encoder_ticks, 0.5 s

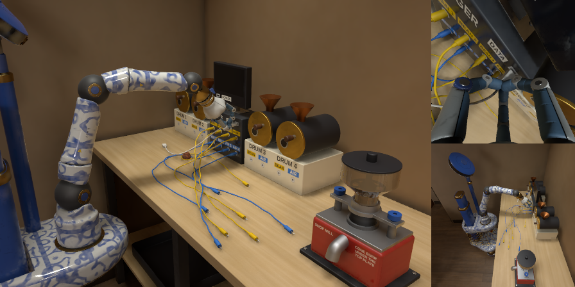R joints -26 15 -38 85 26 43 46, 660 -29 167, 68 4 -74, 30 -93 23, 0, tips 0 -10 133, 5 2 130, -8 5 134. Torso joints 277. Base. Camera -170 -1165 599, 52 78 -34, 83 -56 -1
1758,2219,1610,3018,2342,2535,2572,0,0,-10,133,5,2,130,-8,5,134,277,0,0,2048

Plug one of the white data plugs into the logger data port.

1778,2248,1618,2988,2364,2541,2562,3,0,5,121,-10,-6,118,11,-6,116,277,0,0,2048
